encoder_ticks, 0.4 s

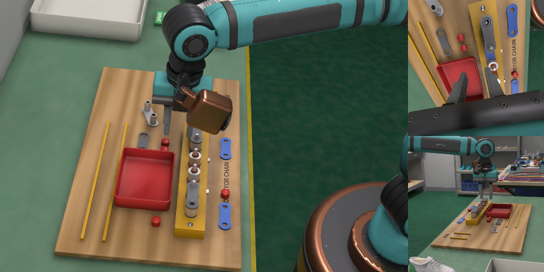R joints 4 6 91 0 83 -71, 723 -48 118, 0 -1 -100, -92 39 -1, 34. Camera 1132 929 972, -33 -70 -63, -93 35 10
2094,2120,3079,2044,2988,1237,34

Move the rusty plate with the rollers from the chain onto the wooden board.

2048,2100,3172,2047,2918,1282,34
